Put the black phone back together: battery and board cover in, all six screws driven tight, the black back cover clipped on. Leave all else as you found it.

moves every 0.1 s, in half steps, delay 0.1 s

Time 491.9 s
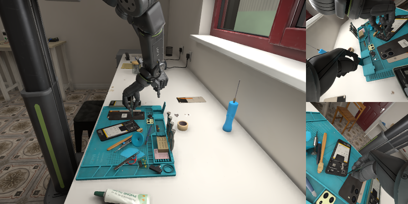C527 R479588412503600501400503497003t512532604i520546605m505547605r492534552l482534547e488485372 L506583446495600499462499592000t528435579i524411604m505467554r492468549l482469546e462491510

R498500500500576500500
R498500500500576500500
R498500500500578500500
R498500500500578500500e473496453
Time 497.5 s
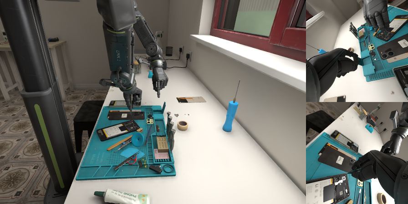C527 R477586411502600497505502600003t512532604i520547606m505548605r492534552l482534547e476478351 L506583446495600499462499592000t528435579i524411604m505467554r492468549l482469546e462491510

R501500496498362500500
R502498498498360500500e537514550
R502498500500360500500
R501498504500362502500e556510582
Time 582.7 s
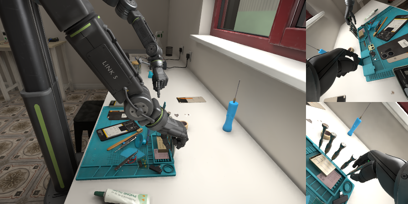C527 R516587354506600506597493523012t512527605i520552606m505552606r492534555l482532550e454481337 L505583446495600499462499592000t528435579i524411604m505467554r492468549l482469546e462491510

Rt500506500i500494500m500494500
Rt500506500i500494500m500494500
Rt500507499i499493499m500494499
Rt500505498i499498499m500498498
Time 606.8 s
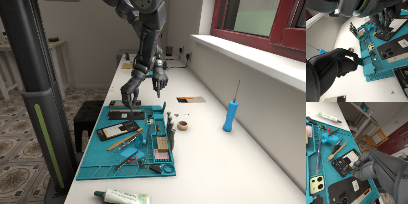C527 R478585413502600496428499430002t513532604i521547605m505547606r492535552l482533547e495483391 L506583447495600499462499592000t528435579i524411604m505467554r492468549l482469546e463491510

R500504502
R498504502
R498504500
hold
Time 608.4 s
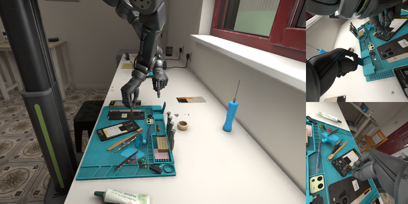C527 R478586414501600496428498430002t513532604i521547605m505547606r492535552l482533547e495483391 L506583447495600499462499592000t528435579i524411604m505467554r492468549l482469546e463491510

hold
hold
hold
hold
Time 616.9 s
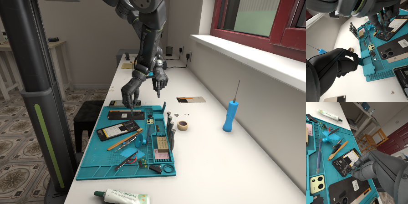C527 R478586413500600500428500430002t513532605i520546605m505547605r492535552l482533547e495482389 L506583447495600499462499592000t528435579i524411604m505467554r492468549l482469546e463491510

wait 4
R498500502
R498502502500500502500
hold
R498502502
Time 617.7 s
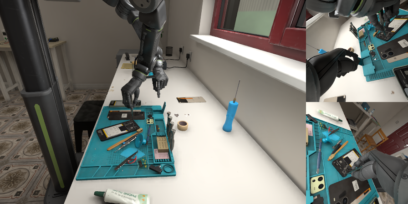C527 R478586413500600500428499430002t513532605i520546605m505547605r492535552l482533547e494483389 L506583447495600499462499592000t528435579i524411604m505467554r492468549l482469546e463491510

R498504502
hold
R498502500
hold
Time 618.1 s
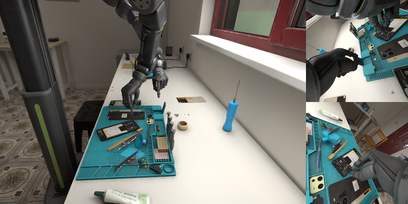C527 R478586413499600500428499430002t513532605i520546605m505547605r492535552l482533547e494483389 L506583447495600499462499592000t528435579i524411604m505467554r492468549l482469546e463491510

R498500500
hold
hold
hold
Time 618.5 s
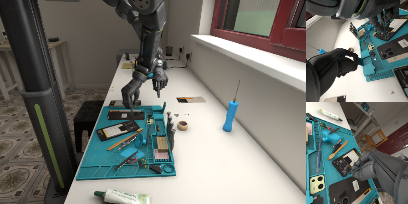C527 R478587413499600500428499430002t513532605i520546605m505547605r492535552l482533547e494483389 L506583447495600499462499592000t528435579i524411604m505467554r492468549l482469546e463491510

hold
hold
R498496502
R498494500t500504499i499498499
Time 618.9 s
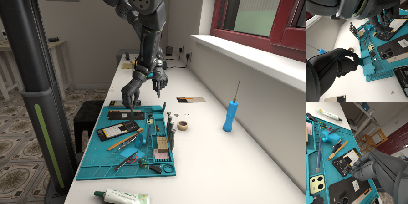C527 R478587413499600500428499430002t513532605i520546605m505547605r492535552l482533547e494483389 L506583447495600499462499592000t528435579i524411604m505467554r492468549l482469546e462491510

R500492500
hold
hold
hold
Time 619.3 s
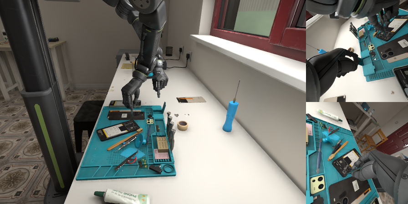C527 R479586413499600500428499430002t512532605i520547605m505547605r492535552l482533547e494483389 L506583447495600499462499592000t528435579i524411604m505467554r492468549l482469546e463491510

hold
R498498500
hold
hold
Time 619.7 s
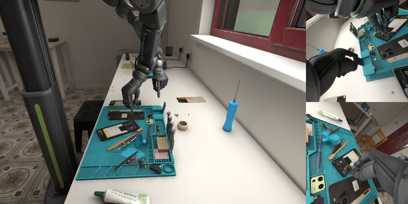C527 R479586412499600500428499430002t512532605i520547605m505547605r492535552l482533547e495483389 L506583447495600499462499592000t528435579i524411604m505467554r492468549l482469546e463491510

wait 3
R498500502
R498500502500500502500
R498502502
R498502502
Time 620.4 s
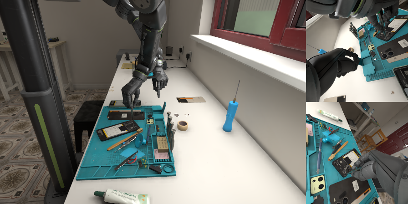C527 R479586412498600500429499430002t512532605i520547605m505547605r492535552l482533547e494483389 L506583447495600499462499592000t528435579i524411604m505467554r492468549l482469546e463491510

R498504502
hold
hold
hold
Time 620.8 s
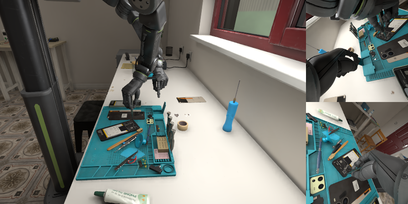C527 R479587413498600500428498430002t512532605i520547605m505547605r492535552l482533547e494483389 L506583447495600499462499592000t528435579i524411604m505467554r492468549l482469546e463491510

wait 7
R496500501
R498500502498508500500
R498500502498516500500
R498500500500530500500
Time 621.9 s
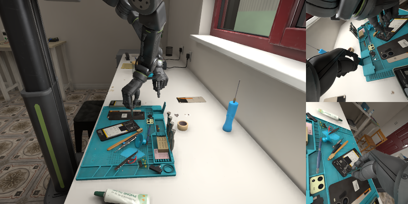C527 R479587413498600499427498431002t512532605i520547605m505547605r492535552l482533547e494484389 L506583447495600499462499592000t528435579i524411604m505467554r492468549l482469546e463491510

R498500498500542498500
R498500498500558498500
R500500498500570500500
R500500498500578500500
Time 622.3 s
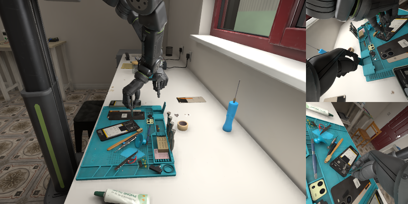C527 R479587412499600499413498451002t512532605i520546605m505547605r492535552l482533547e493484383 L506583447495600499462499592000t528435579i524411604m505467554r492468549l482469546e462491510

R500500498500580500500
R500500498500580500500
R500500498500580500500
R498500498500578500500e478496448
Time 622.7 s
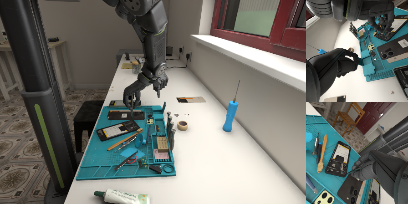C527 R479587412498600500400498493002t512532605i520546605m505547605r492535552l482533547e489484374 L506583447495600499462499592000t528435579i524411604m505467554r492468549l482469546e462491510

R498498498500576500500
R496498497500576500500
R498500498500576500500
R498500498500576498500
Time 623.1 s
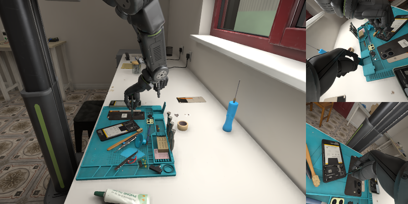C527 R479587412498600500407498536002t512532605i520546605m505547605r492535552l482533547e485483366 L506583447495600499462499592000t528435579i524411604m505467554r492468549l482469546e462491510

R496500497502574498500
R496498497502572498500
R496500499502572500500
R496500499500570500500
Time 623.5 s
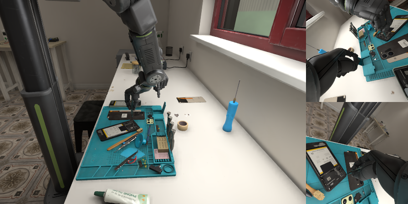C527 R479587411499600502429498570002t512532605i520546605m505547605r492535552l482533547e480483357 L505583446495600499462499592000t528435579i524411604m505467554r492468549l482469546e462491510

R496500499500570500500
R496498499500568500500
R496498499500566500500
R494498499500564500500
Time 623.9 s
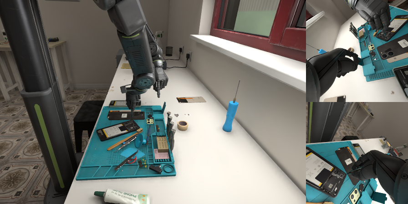C527 R479587411499600502461498592002t512532605i520546605m505547605r492535552l482533547e475482351 L505583447495600499462499592000t528435579i524411604m505467554r492468549l482469546e462491510

R496500499500562498500
R494500501500560498500
R494500501500558498500
R496498501500558500500
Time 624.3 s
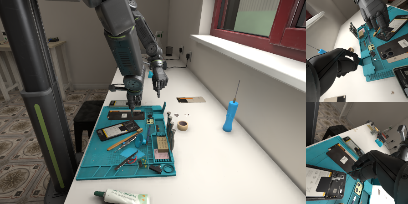C527 R478587411500600502495498600002t512532605i520546605m505547605r492535552l482533547e470482348 L505583446495600499462499592000t528435579i524411604m505467554r492468549l482469546e462491510

R496500499500558500500
R496500501500558500500
R494500501500558500500
R494498501500560500500
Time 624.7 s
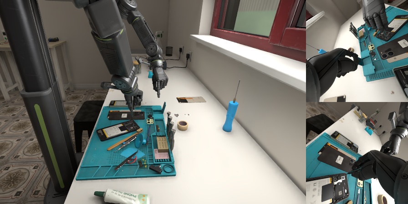C527 R478587411500600501527499596002t512532605i520546605m505547605r492535552l482533547e466483345 L505583447495600499462499592000t528435579i524411604m505467554r492468549l482469546e462491510

R496498501500560498500
R496500501500562498500
R495500503500562498500
R495500503500562500500
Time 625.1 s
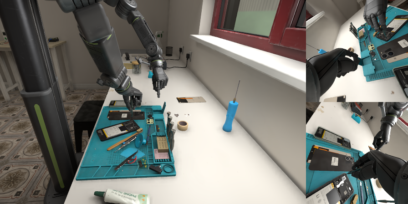C527 R478587411501600501557498582002t512532605i520546605m505547605r492535552l482533547e461486344 L505583446495600499462499592000t528435579i524411604m505467554r492468549l482469546e462491510

R495498503500562500500e487524508
R495500503500562500500
R495500503500562500500
R495500503498562500500
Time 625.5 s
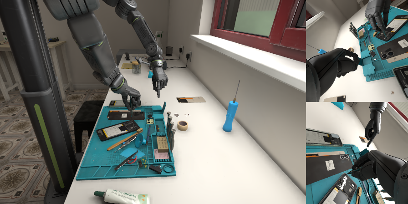C527 R477587411501600501582498557002t512532605i520546605m505547605r492535552l482533547e459490345 L505583446495600499462499592000t528435579i524411604m505467554r492468549l482469546e462491510

R496500501498560500500
R495500503498558500500
R497500504500554498500
R497500504500546498500e493526519
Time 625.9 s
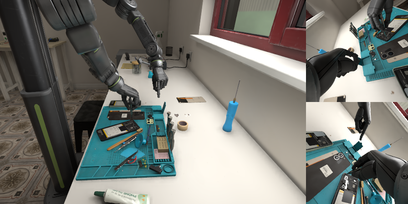C527 R477587411501600500596499527002t512532605i520546605m505547605r492535552l482533547e456495348 L505583447495600499462499592000t528435579i524411604m505467554r492468549l482469546e462491510

R498500502500534500500
R498498502498522500500
hold
hold
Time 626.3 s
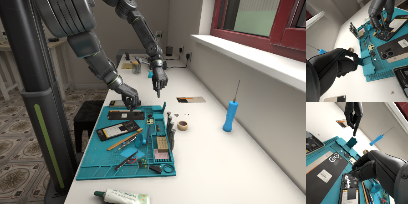C527 R477587411501600500600499508002t512532605i520546605m505547605r492535552l482533547e456497350 L505583447495600499462499592000t528435579i524411604m505467554r492468549l482469546e462491510

hold
hold
R498500500
hold
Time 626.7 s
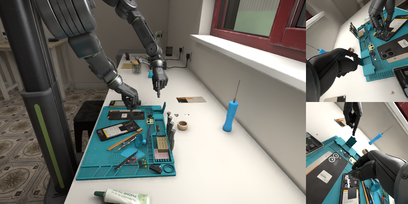C527 R477587412501600500600499507002t512532605i520546605m505547605r492535552l482533547e456498350 L505583446495600499462499592000t528435579i524411604m505467554r492468549l482469546e462491510

hold
R498496502
R498492502
R500488502t502505499i500499500m500498499
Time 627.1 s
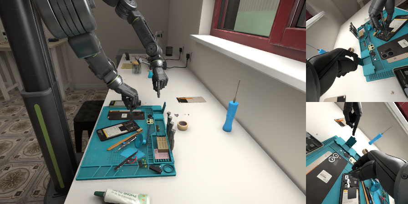C527 R477587411501600499600499507002t512532605i520546605m505547605r492535552l482533547e455497350 L505583447495600499462499592000t528435579i524411604m505467554r492468549l482469546e462491510

R500488502500496500500
R498490500500482500500
R496494499500466500500
R496498497500450500500
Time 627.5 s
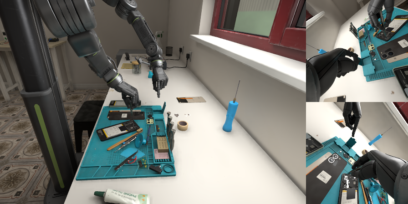C527 R477585412501600500599499512002t513532605i521548606m505547605r492535552l482533547e456495348 L505583447495600499462499592000t528435579i524411604m505467554r492468549l482469546e462491510

R498500498500442500500
R498500498500432500500
R500498500500426500500t499504499i499497499e523460483
R498498498500418500500
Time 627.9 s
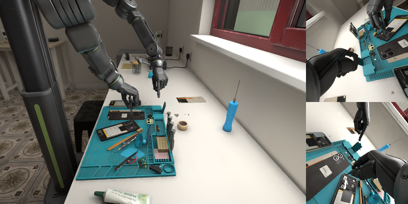C527 R477585411502600500590499544002t513532605i521548606m505547605r492535552l482533547e458490345 L505583446495600499462499592000t528435579i524411604m505467554r492468549l482469546e462491510

R500498500500410500500
R500498498500400500500
R502498500500390502500
R502498500500380502500
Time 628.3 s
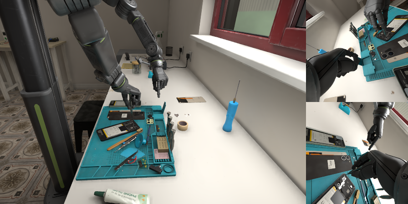C527 R477585411502600500557499582002t513532605i520547606m505547605r492535552l482533547e463484343 L506583447495600499462499592000t528435579i524411604m505467554r492468549l482469546e462491510

R502498500500374500500
R504498501500366500500e590468557
R504498501498362500500
R504498501496360499500
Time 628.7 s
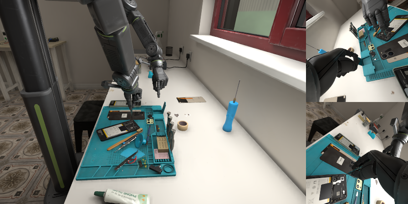C527 R478585412502600502491498600002t513532605i520547606m505547605r492535552l482533547e475479350 L506583446495600499462499592000t528435579i524411604m505467554r492468549l482469546e462491510

R504498499496358499500
R504498501496360499500e558506582
R502498502498364500500
R502498502498370498500e535520574
